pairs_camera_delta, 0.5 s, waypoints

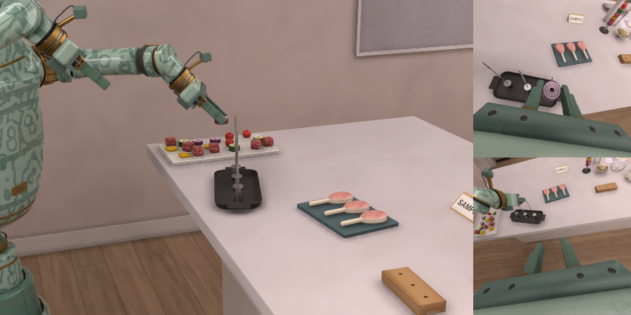R -290 -164 1588, 66 58 48, 38 28 -88, 34. L -39 -103 1889, 72 66 24, 3 32 -95, 34. Base. Camera 734, -1 -95 -32

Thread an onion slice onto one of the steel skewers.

R: position x=+0 y=+0 z=+0 | L: position x=+39 y=+11 z=+4 rotation rx=-0.2 ry=+0.1 rz=+0.0 grip=-1
